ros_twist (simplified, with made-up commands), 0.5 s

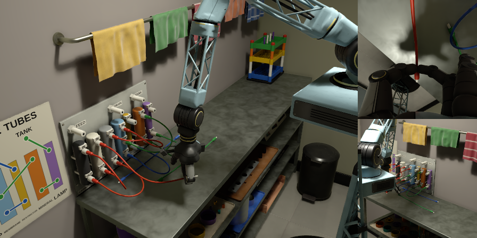R 466 427 81, 7 1 -100, 82 -57 5, 0, tips 0 -13 159, 30 108 170, 0 9 161, -30 103 174. Base. Camera -221 1161 867, 62 -64 -46, -73 -68 -4

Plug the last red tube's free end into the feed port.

twist: {linear: {x: -0.005, y: 0.015, z: 0.048}, angular: {x: -0.15, y: 0.12, z: -0.02}}
gripper: {position: 0.000}
thumb: {thumb_x: 0.000, thumb_y: -0.004, thumb_z: 0.002}
index: {index_x: 0.000, index_y: 0.000, index_z: 0.000}
middle: {middle_x: 0.000, middle_y: 0.007, middle_z: 0.005}
ring: {ring_x: 0.000, ring_y: 0.002, ring_z: -0.001}
cmd_vel: {linear: {x: 0.000, y: 0.000}, angular: {z: 0.000}}
